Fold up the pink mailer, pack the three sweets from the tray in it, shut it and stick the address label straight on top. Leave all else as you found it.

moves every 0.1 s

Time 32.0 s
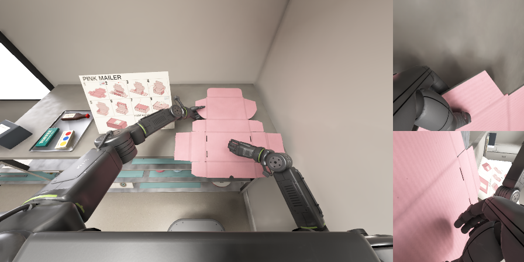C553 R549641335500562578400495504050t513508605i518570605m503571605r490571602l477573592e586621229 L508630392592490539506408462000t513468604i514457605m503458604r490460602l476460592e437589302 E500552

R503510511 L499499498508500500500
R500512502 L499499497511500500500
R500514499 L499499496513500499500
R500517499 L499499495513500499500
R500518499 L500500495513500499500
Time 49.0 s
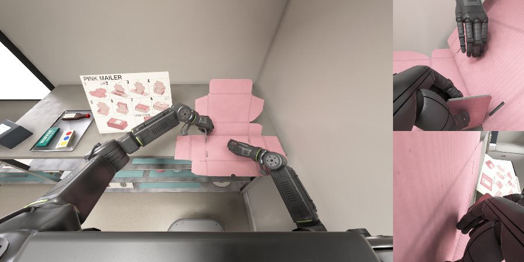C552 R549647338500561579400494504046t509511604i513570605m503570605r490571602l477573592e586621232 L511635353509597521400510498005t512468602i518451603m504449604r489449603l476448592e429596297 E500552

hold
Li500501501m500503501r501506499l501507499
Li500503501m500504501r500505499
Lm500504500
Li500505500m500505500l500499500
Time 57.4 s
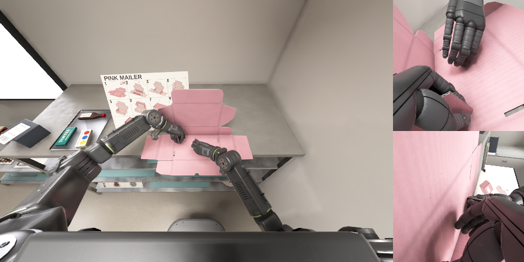C552 R505646339499561579400495503049t512509604i516569605m503570605r490571602l477573592e564629241 L476646345503600492401502484000t512468603i517457604m504459603r490458601l477456591e409597287 E500552

hold
hold
L502510500496501502500
Re520495511
Re539488523
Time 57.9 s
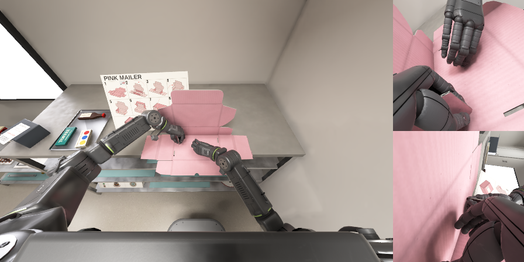C552 R505646339499561579400495503048t512509604i517569605m503570605r490571602l477573592e565629242 L476646345503600493401502484000t512468603i517457605m504459603r490458601l477456591e409597287 E500552

Re551481533 L503509501
Rt500499500i501502500e551476537
Re546473539
Re539470539
Ri502502500e533469539
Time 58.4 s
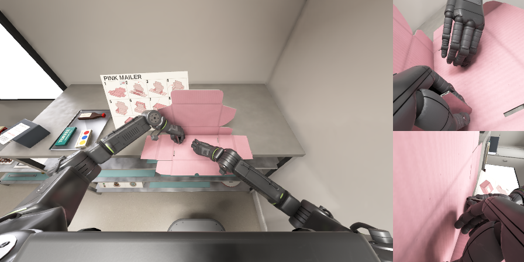C552 R505646338500561579400495503049t512508604i517570605m503570605r490571602l477573592e584619256 L476646345503600493401501484000t512468603i517457605m504459603r490458601l477456591e409597287 E500552

Ri502502500e525472533
hold
Ri502502500
hold
hold
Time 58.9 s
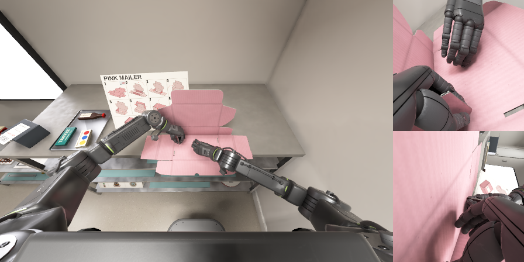C552 R505646338499561579400495503050t512508604i517571605m503570605r490571602l477573592e591612264 L476646345503600493401501484000t512468603i517457605m504459603r490458601l477456591e409597287 E500552

hold
R501495501 L502509501494501501500
R500488499t500497500i503503500m501503500r500502500l500502500 L502509501492501501500
R498483491501504500500t500492500i502509500m501508500r500508500l500505499
R496483481501509501500t500487500i499512500m500513500r500513500l500508497
R494487474502514501500t500485499i498512499m500515500r500515500l499511495
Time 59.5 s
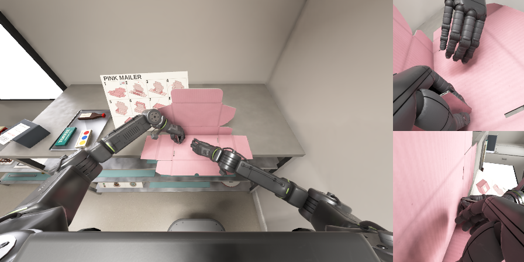C552 R504642335502561579400495507065t512501604i519580605m504578605r490579602l477578591e590614262 L475646345503599490401501484000t512468603i517457605m504459603r490458601l477456591e410597288 E500552

R493492472503518502500
R492496473504521502500i499504500l499506497
R492499473504522502500i500502500l500504498
R492500473504522502500
R493501474504522502500
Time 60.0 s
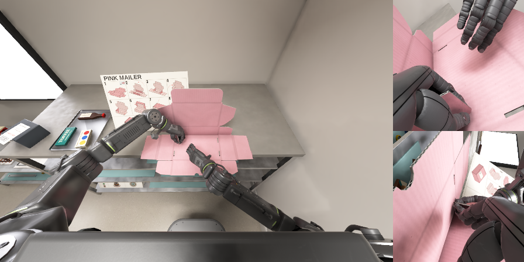C552 R502639324523557579406491534081t512490603i518588605m503588605r490589602l477586587e576625244 L476646345503599490401501485000t512468603i517457605m504459603r490458601l477456591e410597288 E500552

R492501474504522502500e456513454
R492500474504522503500e458509457
R492500475505521506500
R492500476505518509500
R493500479506514513500
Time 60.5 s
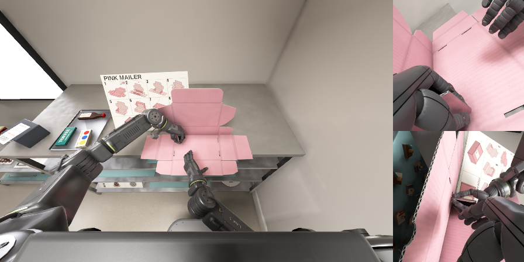C552 R499639312542555572422482559081t512490603i518588605m503588605r490589602l477587586e560629226 L476646345503599490401501485000t512468603i517457605m504459603r490458601l477456591e410597288 E500552

R494501482507511516500
R495502485507507518500
R496502488507504519500
R498502491507502520500
R498502493507500520500
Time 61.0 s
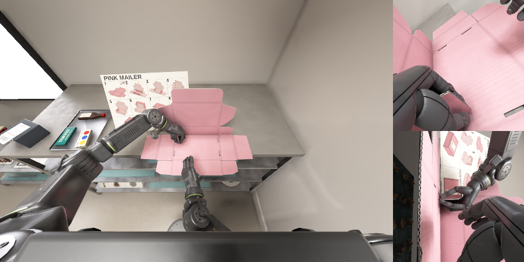C552 R496639305535558574436457564081t512490603i518588605m504588605r490589602l477587586e558627217 L476646345502599490401501485000t512468603i517457605m504459603r490458601l477456591e410597288 E500552

R499502495508499521500
R499502495508498521500
R499503496508498521500
R498503496507497521500
R499503497507497521500
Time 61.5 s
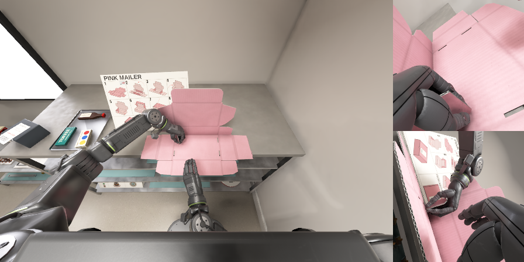C552 R494640303516557581451433556081t512490603i518588605m504588605r490589602l477587586e564626216 L476646345502599490401501485000t512468603i517457605m504459603r490458601l477456591e410597288 E500552

R499503498507497521500
R499503498508497520500
R499503499508497520500
R499503499508497521500
R499503500507497521500
